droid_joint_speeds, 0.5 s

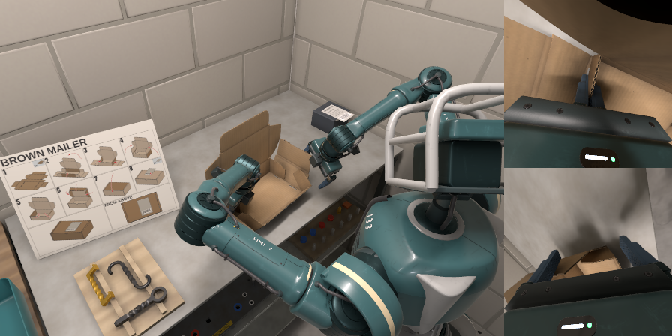R joints 126 37 -120 126 -97 71 11, 430 -151 85, 42 -10 -90, -87 22 -44, 110. L joints 112 25 -122 96 -88 65 -96, 521 121 17, 26 7 -96, 27 -96 0, 3. Torso joints 315. Base. Camera -59 533 825, 57 -48 -67, -65 -76 0

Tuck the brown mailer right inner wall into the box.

[-0.14, -0.29, 0.12, -0.31, -0.03, -0.05, 0.17, 0.00, 0.00, 0.00, 0.00, 0.00, 0.00, 0.00, 0.00, 1.00, 0.000, 0.000, 0.000, 0.000]
